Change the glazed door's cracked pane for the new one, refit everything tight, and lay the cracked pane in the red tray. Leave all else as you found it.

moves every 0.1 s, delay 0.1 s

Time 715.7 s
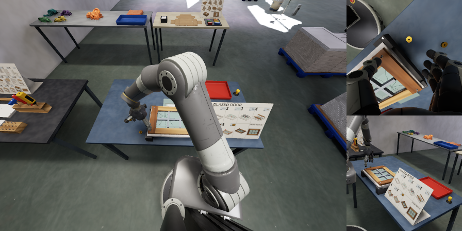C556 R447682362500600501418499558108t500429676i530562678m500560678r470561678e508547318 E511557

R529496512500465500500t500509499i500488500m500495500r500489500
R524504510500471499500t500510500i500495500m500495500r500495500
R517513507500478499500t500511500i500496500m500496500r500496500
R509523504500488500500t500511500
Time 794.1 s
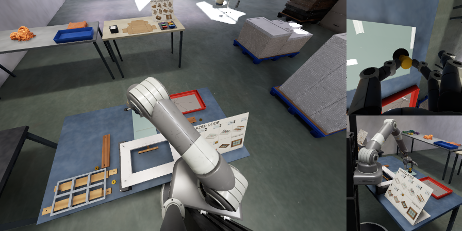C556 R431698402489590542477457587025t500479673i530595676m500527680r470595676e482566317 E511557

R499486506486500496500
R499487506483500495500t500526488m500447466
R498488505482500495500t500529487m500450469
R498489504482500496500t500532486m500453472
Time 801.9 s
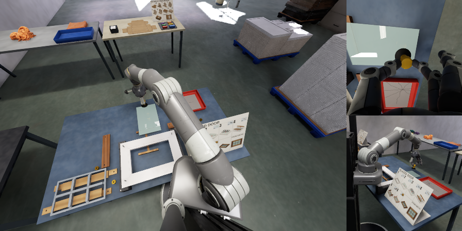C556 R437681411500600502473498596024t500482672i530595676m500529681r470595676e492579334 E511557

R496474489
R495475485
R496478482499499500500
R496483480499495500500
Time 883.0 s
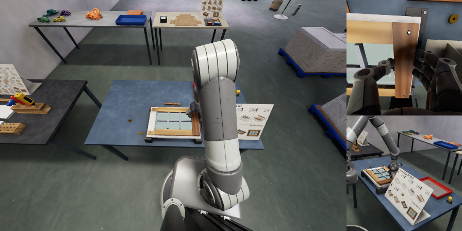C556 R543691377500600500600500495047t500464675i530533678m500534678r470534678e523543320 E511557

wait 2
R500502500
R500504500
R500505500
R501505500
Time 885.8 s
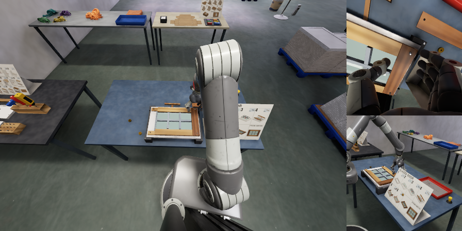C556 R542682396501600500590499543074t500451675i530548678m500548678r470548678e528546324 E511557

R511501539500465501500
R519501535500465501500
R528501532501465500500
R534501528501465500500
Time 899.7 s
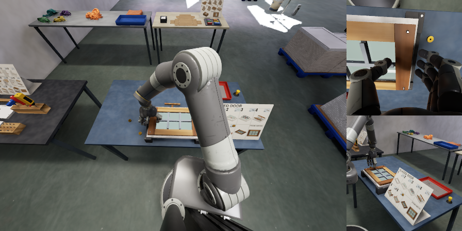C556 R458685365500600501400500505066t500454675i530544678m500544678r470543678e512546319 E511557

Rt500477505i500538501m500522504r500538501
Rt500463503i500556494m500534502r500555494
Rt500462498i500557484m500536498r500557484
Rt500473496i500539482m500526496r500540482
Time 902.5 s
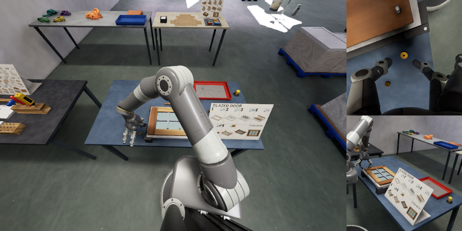C556 R431700353500600500459500409049t500459676i530625657m500531678r470624657e499564329 E511557

Rt500502500i500500501m500499500r500501500
R501506501t500504499m500496499
R501515501t500513497i500495504m500485495r500496504
R501521501t500504500i500499500m500502500r500499500
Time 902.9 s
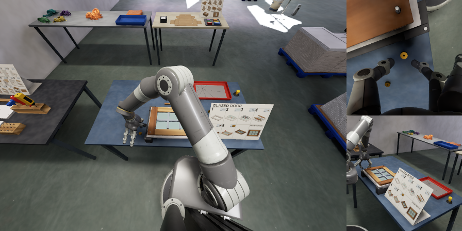C556 R431702354500600500459500409040t500464676i530625657m500527677r470625657e498566330 E511557

R501523501t500504499i500497502m500494499r500498501
R501520500500500501500t500499502i500503497m500504503r500502498
R501514500t500503501i500503498m500498502
R501507500m500498502
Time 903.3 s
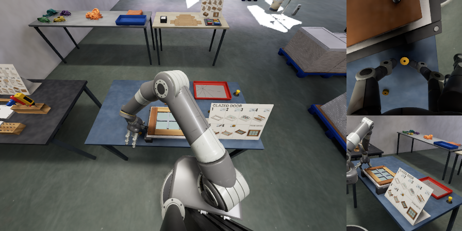C556 R432712354500600500459500409031t500469675i530623658m500523677r470623658e496571332 E511557

Rt500505500m500495500
Rt500505500m500494500
Rt500505500m500494500
Rt500505500m500494500
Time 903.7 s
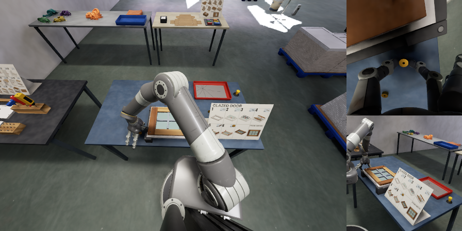C556 R432713354500600500459500409023t500474676i530625657m500519678r470624657e496572332 E511557

Rt500502499i500499501m500496498
Rt500505498i500495504m500491496r500496504
Rt500508497i500493506m500486494r500493506
Rt500509497i500493506m500485494r500493506
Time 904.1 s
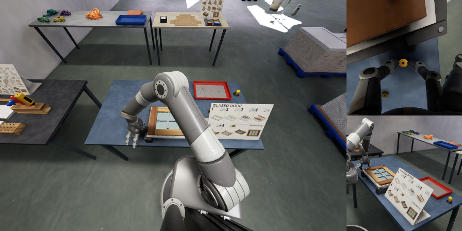C556 R432713354500600500459500409020t500475676i530622659m500518678r470623659e496572332 E511557

Rt500509497i500492506r500492506
R500499499i500492506r500492506
R500491499i500492506r500492506
R500479500500499500500i500492505r500492505
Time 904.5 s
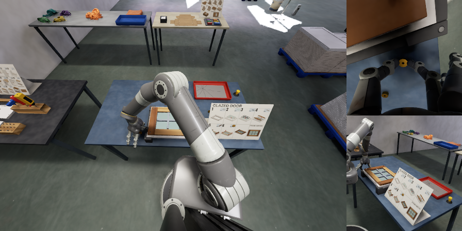C556 R432712354500600500459500409019t500475676i530613666m500517678r470613666e497570331 E511557

R508466498500492500500i500492505r500492505
R517457495500483500500i500492505r500493504
R526452492500474500500i500492504r500493504
R533451491500467500500
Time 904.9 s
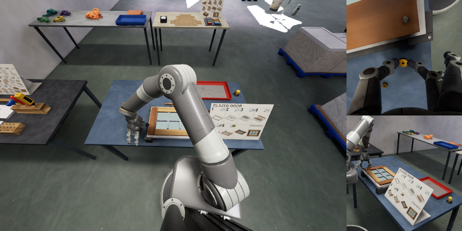C556 R436696352499600501476500403019t500475676i530604672m500517678r470604672e508557328 E511557

R536451490500463499500r500495502
R536453490499463499500i500496502
R530473491499469499500i500496502r500497501
R522499494499478499500r500496502
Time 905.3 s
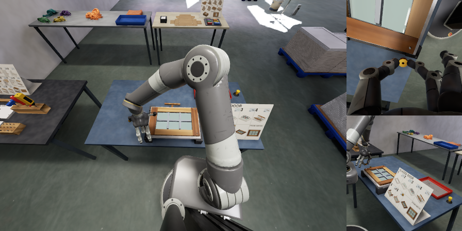C556 R452676348499600501530501405019t500475676i530597675m500517678r470598675e525543321 E511557

R511517497499488499500
R504524499
R501517500500499500500
R500506499
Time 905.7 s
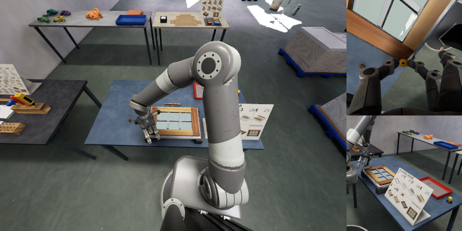C556 R456683346500600500545500411019t500475676i530595676m500517678r470594677e525546324 E511557

hold
hold
hold
R501501500
R502503499
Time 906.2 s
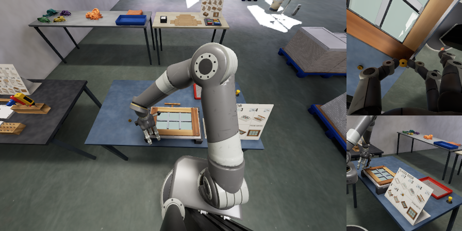C556 R456683346500600500545500411019t500475676i530595676m500517678r470594677e525546324 E511557

R502505498500501499500
R501505499
R500505500500500500500
R500505500
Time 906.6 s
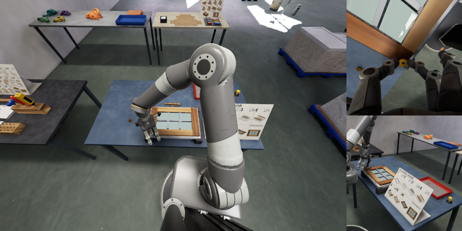C556 R457685346500600500545500410019t500475676i530595676m500517678r470594677e524547325 E511557

R501505500
R500505500
R500504500
hold
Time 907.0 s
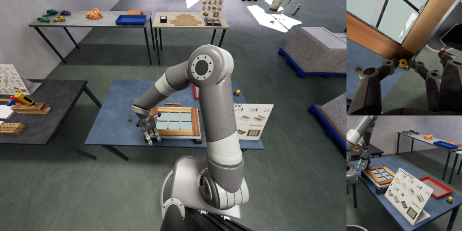C556 R457688345500600500545500411019t500475675i530595676m500517678r470594677e523549326 E511557

hold
R500500500500512500500t500514495i500501499m500479491r500501499
R500500501500535500500t500516494m500477490
R500500501500549500500i500500499m500476490
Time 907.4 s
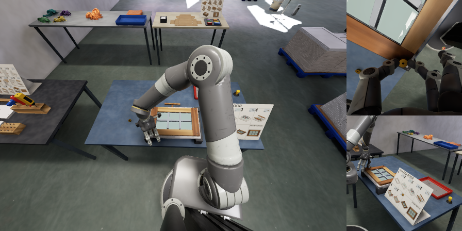C556 R456688345500600500531500405018t500476675i530595676m500517678r470594676e522548324 E511557

R500500501500553500500i500499500
R500500502500554500500
R501500502500554500500m500475489r500499500
R501500502500554500500
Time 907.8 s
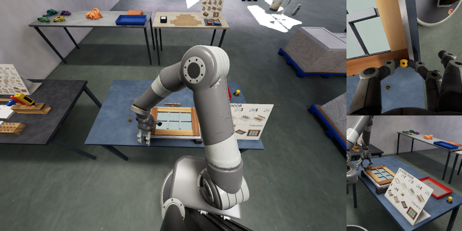C556 R456688346500600500451500413018t500477675i530595676m500518678r470595676e516545320 E511557

R501500502500554500500
R502500502500554500500
R502500502500553499500
R502500502500553499500
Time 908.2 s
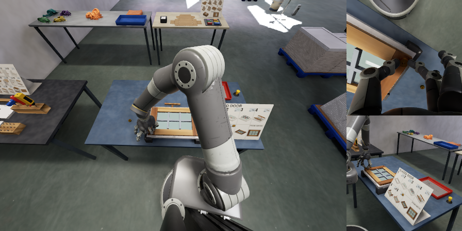C556 R456688346500600500402500478018t500477675i530594676m500518678r470594676e511543314 E511557

R502500501501554500500
R503500501501554500500
R503500501500554500500
R503500501500554500500
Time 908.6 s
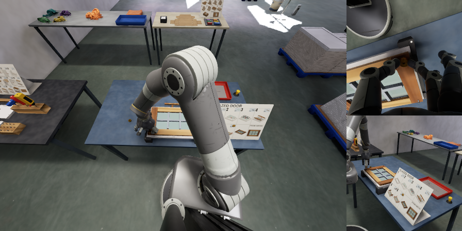C556 R456688346500600500418500557018t500477675i530594676m500518678r470594676e505541308 E511557

R503500500500553500500
R503500500500553500500
R502500500500554499500
R502500499500554499500e483501484
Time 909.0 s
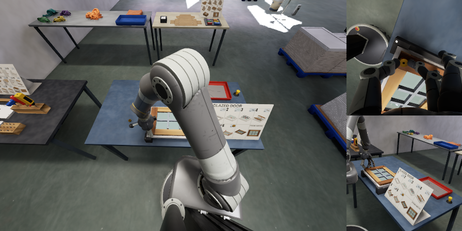C556 R456688346500600500487500599018t500477675i530594676m500518678r470594676e499541302 E511557

R502500499500554500500
R502500499500553500500
R502500499500553500500
R501501499500554500500t500507498m500487495
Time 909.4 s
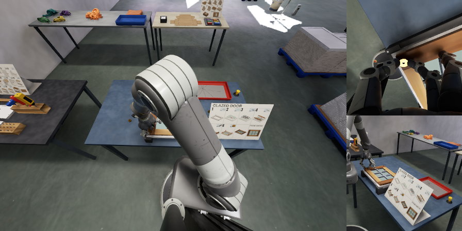C556 R456688346500600500565500576018t500477675i530594676m500518678r470594676e492541296 E511557

R501501499500554500500t500501500m500500501
R501500499500528500500t500499500m500502500
R500500499500484500500t500498500m500503500
R500501500500455500500t500496499m500503499
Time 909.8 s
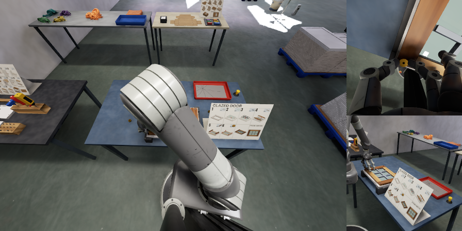C556 R456688346500600500594500533022t500475675i530594676m500520679r470594676e490542294 E511557

R501500501500446500500t500496500i500502499m500504500r500502499
R500499500500446500500t500497500i500504498m500504500r500504498
R500499500500447500500i500510495m500504500r500510495
R500500500500447500500t500501501i500515492r500515492
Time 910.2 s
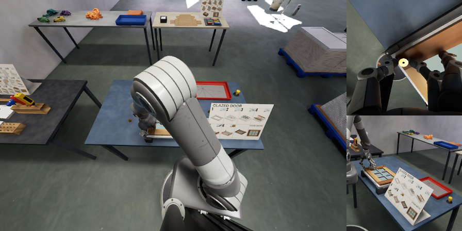C556 R456688346500600500540500592030t500472675i530597675m500525678r470597675e496541300 E511557

R500500500500447500500t500501501i500520488r500520488
R500500500500447500500i500517489
R501500500499447500500i500513491r500511493
R501500500499447500500t500499500i500508494r500508494
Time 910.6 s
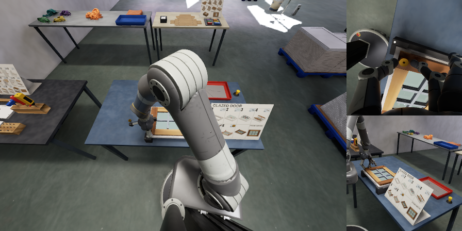C556 R456688346500600501459500591031t500472676i530618662m500526678r470617663e502541306 E511557

R500500500500447500500r500506495
R500500499500448500500
R500500500500448500500i500501499r500504496
R500500501500447500500
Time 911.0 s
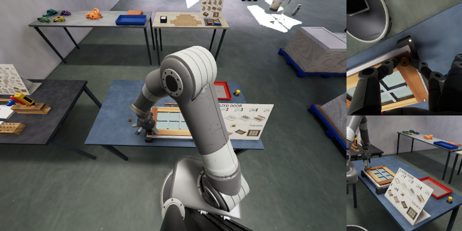C556 R456688346500600500405500531032t500471676i530624657m500526678r470621660e508542312 E511557

R501500500500447500500
R501500500500447500500e510504511
R500500500500447499500r500505496
R499500500500447499500
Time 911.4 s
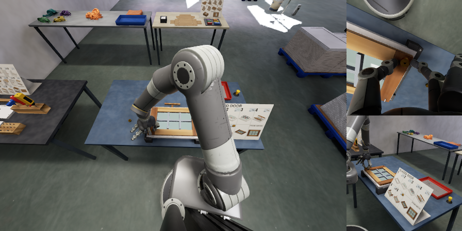C556 R456688346500600500413500450032t500471676i530623658m500526678r470622660e513544317 E511557

R500500500499448500500r500503497
R501500500499448500500
R500500500500447500500r500499501
R499500500500447500500t500505500m500494500
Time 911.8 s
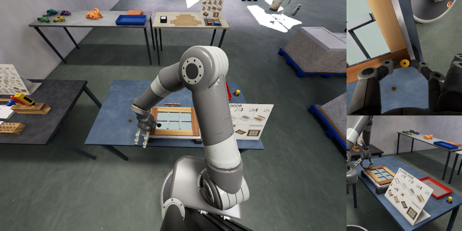C556 R456688346500600500478500402032t500471676i530623658m500526678r470625656e519547323 E511557

R500500500500449500500
R501500500500460500500t500505500m500494500
R500500500500481500500t500505500m500498500
R499500500t500505500
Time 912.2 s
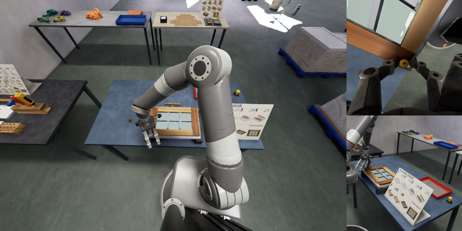C556 R456688346501600500544500410023t500476676i530623658m500522679r470624657e523549326 E511557

R500500500500500500500t500503499i500501499m500493498
Rt500508497i500498502m500483494r500496503
Rt500513494i500494505m500475489r500493506
Rt500515493i500491507m500474488r500493506
